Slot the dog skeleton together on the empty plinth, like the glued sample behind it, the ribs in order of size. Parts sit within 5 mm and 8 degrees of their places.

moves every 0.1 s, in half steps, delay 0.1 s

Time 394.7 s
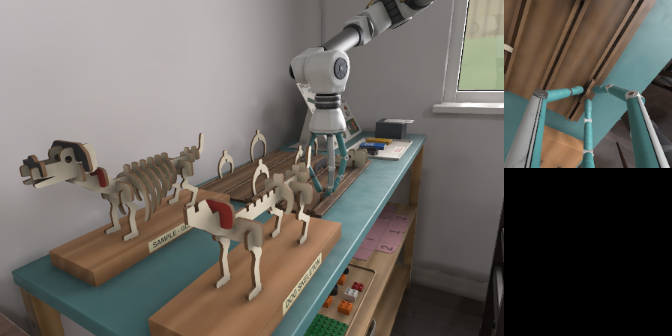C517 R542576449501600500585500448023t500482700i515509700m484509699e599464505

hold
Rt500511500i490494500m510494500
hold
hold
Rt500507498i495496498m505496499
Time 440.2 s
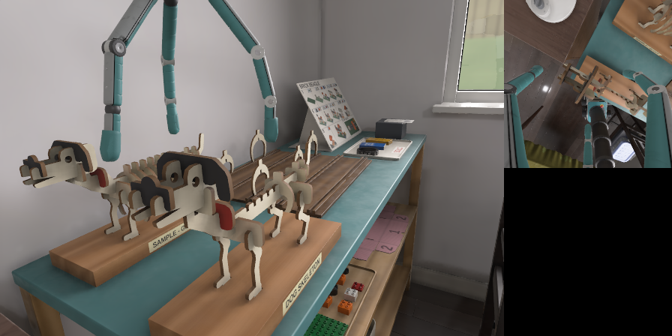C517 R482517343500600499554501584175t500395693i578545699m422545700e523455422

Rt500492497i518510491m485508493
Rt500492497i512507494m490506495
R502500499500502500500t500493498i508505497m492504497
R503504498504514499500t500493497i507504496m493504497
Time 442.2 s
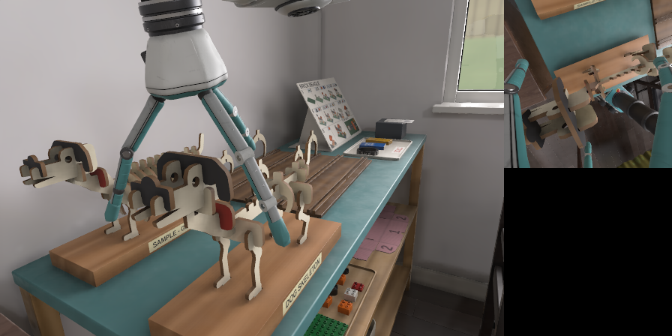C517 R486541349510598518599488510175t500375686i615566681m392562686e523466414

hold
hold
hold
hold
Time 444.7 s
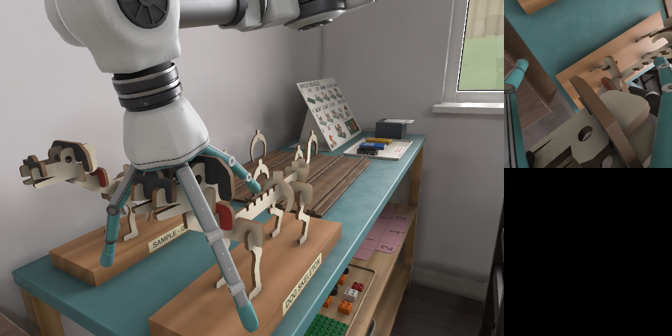C517 R482556343513597521599488495175t500375686i615566681m392562686e524472400

hold
R498498494
hold
hold
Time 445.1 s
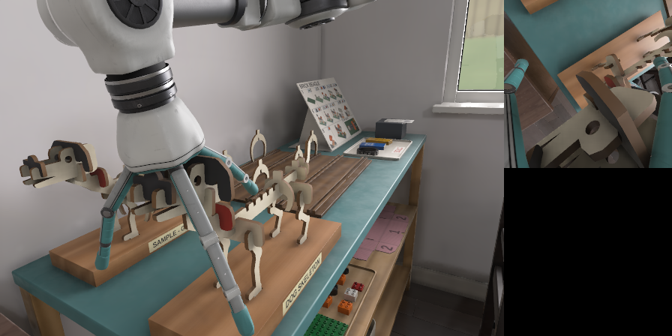C517 R481556342513597521599488495175t500375686i615566681m392562686e525472398

hold
hold
R509496506
R514494515497502500500
R521490527492502503500
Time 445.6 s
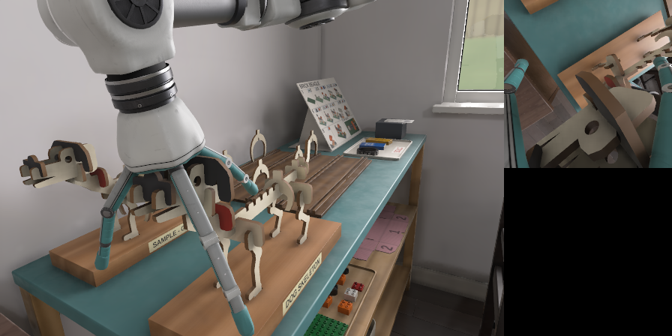C517 R481556342513597521599488495175t500375686i615566681m392562686e525472398

R523486533489502506500
R521488527489500506500
R515492516491500504500
R509498506494500505500
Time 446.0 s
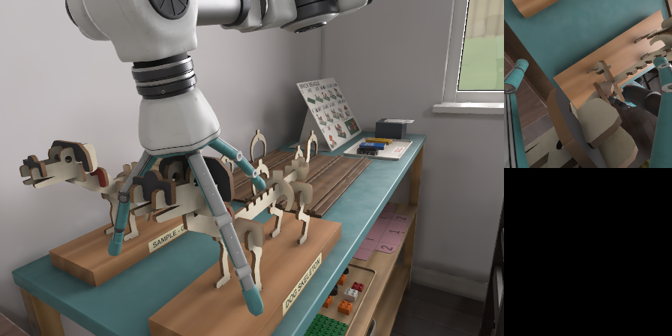C517 R484554346510598516599491495175t500375686i615566681m392562686e524472409

R504500499495500504500
R503502498495500504500
R503504498495500504500
hold
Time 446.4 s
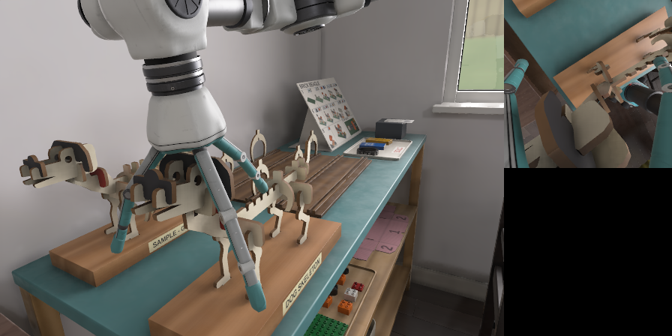C517 R484555347508599512600492495175t500375686i615566681m392562686e524473413

R502502499i499500501
R502500499498500501500i498499501
Ri497499502
Ri496498502
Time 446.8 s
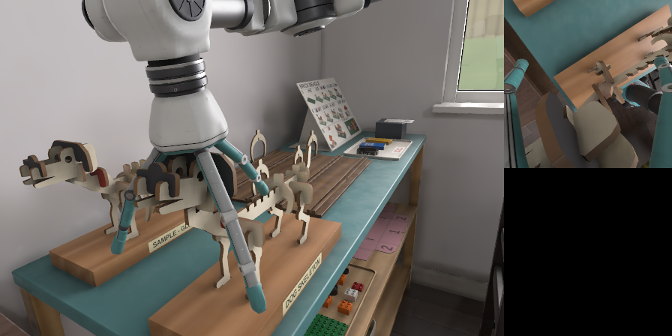C517 R484555347507599511600493495175t500375686i615566681m392562686e524473415

Ri496498503
Ri496497504
hold
Ri496497505
hold
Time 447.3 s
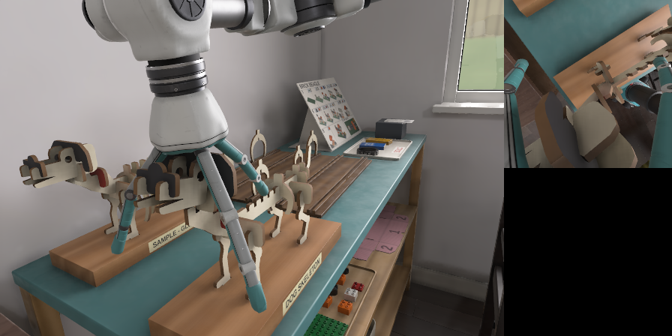C517 R484555347508599511600493495175t500375686i614566682m392562686e524473415

R502502499i495496504
R502506499502500499500i499499500
R502512499505500496500i504502495
R502514499506500495500i504502495
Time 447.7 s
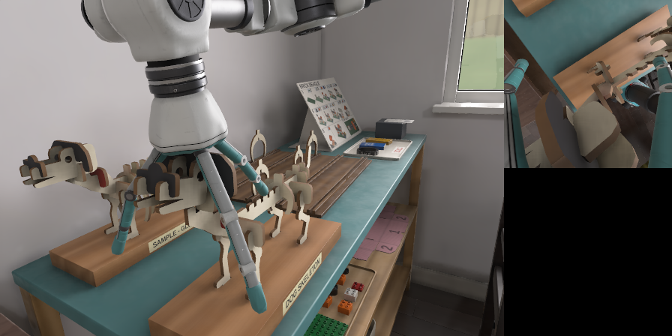C517 R484555347508599512600492495175t500375686i615566681m392562686e524473414

R502512499506500495500i501501497
R503510498508500497500i498500501
R503508498508500497500i497499503
hold
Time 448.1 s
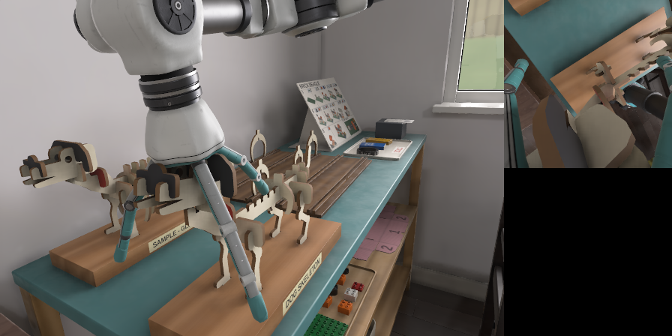C517 R485558347511598516599490495175t500375686i617567678m392562686e524474411

Ri495497506
Ri493496507
Ri492495508
Ri490494509
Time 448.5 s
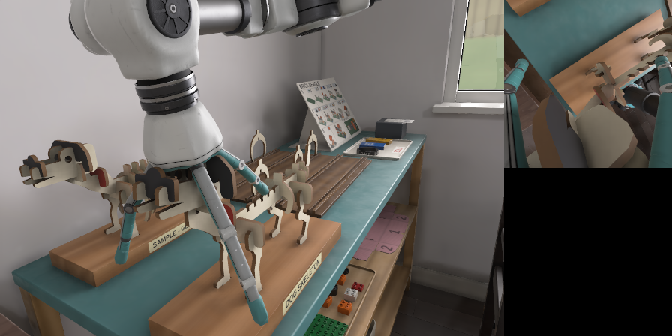C517 R485558347512598518599489494175t500375686i615567681m392562686e524474408

Ri489493508
Ri497498502
Ri505503495
R502504499i506504493
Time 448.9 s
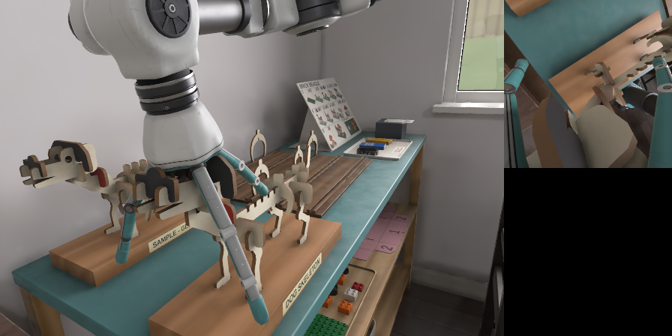C517 R485558347512597519599489494175t500375686i614566682m392562686e524474408

R503506500500500500500i506504493
R504508499503500498500i502501496
R504510499505500496500i497498502
R503510498506500495500i494496506
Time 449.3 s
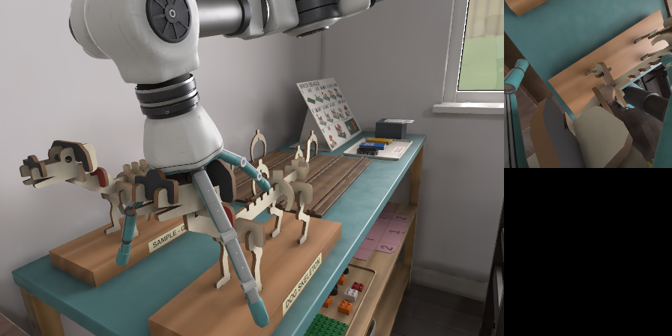C517 R485559347513597519599488494175t500375686i620570675m392562686e524474408

R503508498i493496508
hold
hold
hold
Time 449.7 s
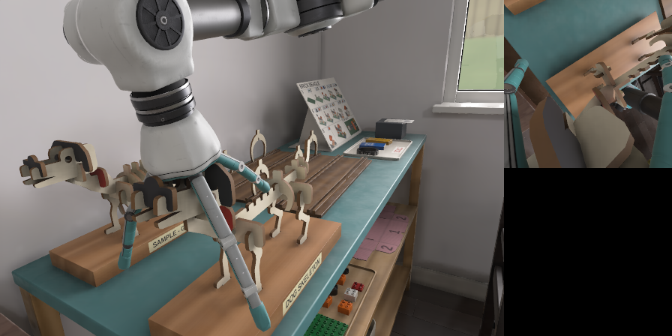C517 R485559348515597522599486494175t500375686i619569678m392562686e525475404

R502498499
R502492499
R505486504500500503500
R510484507498498504500
R510486507496498505500
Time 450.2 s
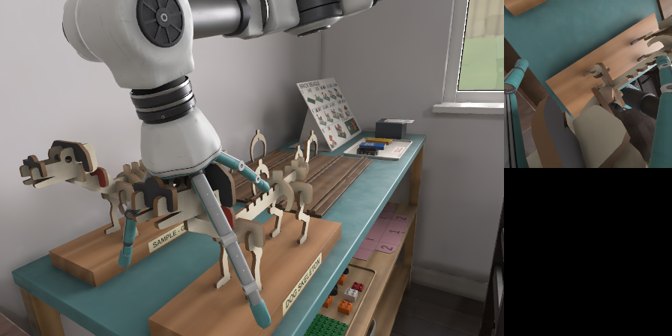C517 R485558348514596522599487494175t500375686i616567680m392562686e524474405

R508490507494498505500i496498503
R504494502494500505500i496498504
R503498500494500505500i495497504
R503502498494500505500i495497504
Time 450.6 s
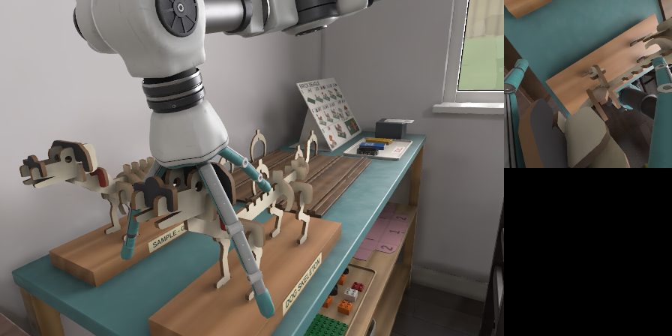C517 R486557349512597519599489495175t500375686i614566683m392562686e524474410

R503504498494500505500
R502506499
R502506499
R502510496500500500500
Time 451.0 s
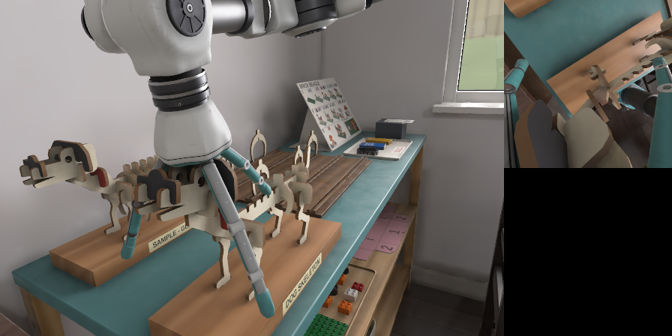C517 R486558349510598517599491495175t500375686i614566683m392562686e524474413

R502514496502500499500i495497504
R502516496503500498500
R502514499505500496500i494497505
R503512500
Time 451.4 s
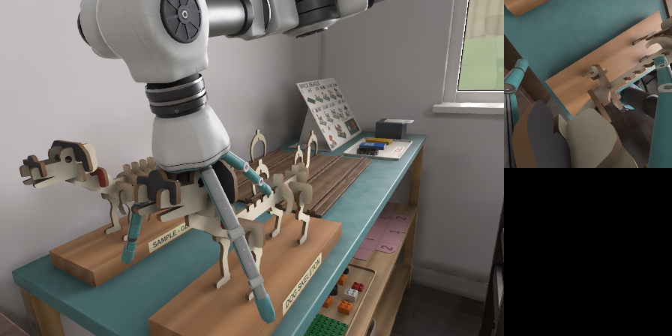C517 R486559349512597519599489495175t500375686i616566681m392562686e524474411

hold
hold
hold
R503512500502500499500
R503514500503500498500
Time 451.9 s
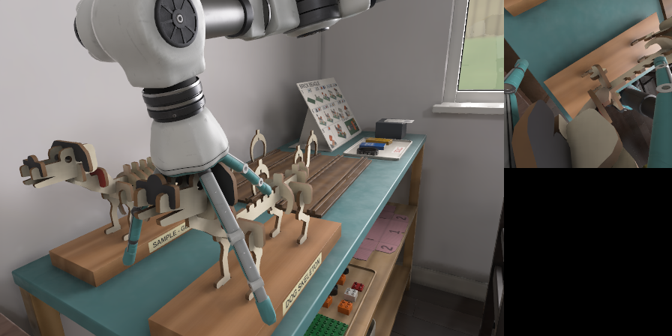C517 R486559349513597521599488495175t500375686i615566682m392562686e524475409

R504518502505500496500
R504518502505500496500
hold
hold
